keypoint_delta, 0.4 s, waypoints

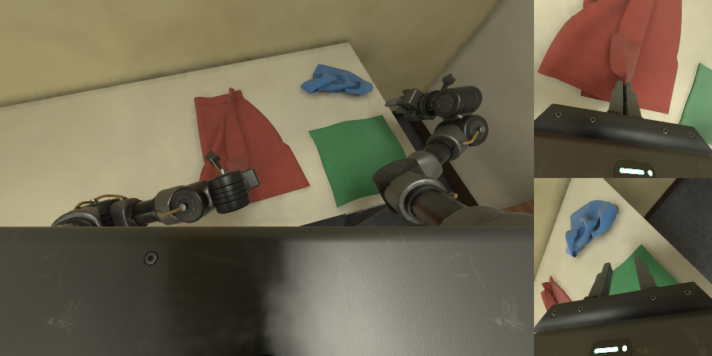R 431 608 534, -22 77 60, 88 42 -21, 40. L -75 615 267, 1 87 50, 91 -21 35, 4. Base. Head 0 66. Camera 876, 0 91 41, 100 0 0

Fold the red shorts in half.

R500500500 L534503510502502494509500499 B500500500 E501500
